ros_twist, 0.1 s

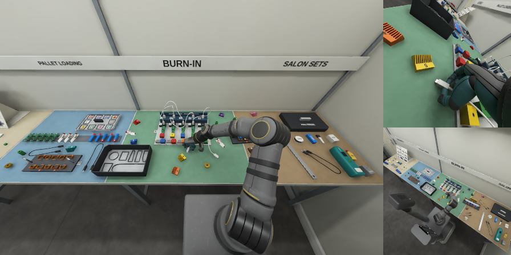R 459 178 2, -8 4 -100, 39 92 0, 3, tips 15 27 90, 15 48 91, 5 37 61. Base. Head 0 48. Camera 19 159 699, 67 0 -74, 0 -100 0

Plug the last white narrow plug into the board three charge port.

twist: {linear: {x: 0.001, y: 0.000, z: 0.091}, angular: {x: 0.00, y: -0.04, z: 0.00}}
gripper: {position: 0.000}
thumb: {thumb_x: 0.002, thumb_y: 0.014, thumb_z: -0.006}
index: {index_x: 0.000, index_y: -0.013, index_z: -0.002}
middle: {middle_x: 0.000, middle_y: 0.000, middle_z: -0.011}
cmd_vel: {linear: {x: 0.000, y: 0.000}, angular: {z: 0.00}}
head: {pan: 0.00, tilt: 0.00}
